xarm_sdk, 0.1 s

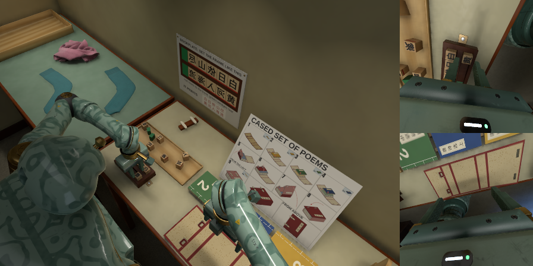R 383 -230 215, -1 0 -100, -1 -100 0, 110. L 361 191 72, -1 0 -100, -100 -3 1, 33. Base. Camera 133 -392 994, 45 46 -77, 72 -69 1
right.set_servo_cartesian([383.0, -230.2, 214.8, -180.0, 0.8, -0.5])
right.set_gripper_position(850)
left.set_servo_cartesian([361.0, 191.4, 71.6, 179.7, 0.2, -88.2])
left.set_gripper_position(256)
base.move(0.0, 0.0, 0.0)

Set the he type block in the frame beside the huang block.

right.set_servo_cartesian([383.2, -230.2, 214.7, -179.9, 0.8, -0.5])
left.set_servo_cartesian([374.5, 185.9, 86.2, 179.6, 0.2, -79.7])
left.set_gripper_position(269)
base.move(0.0, 0.2, 0.0)
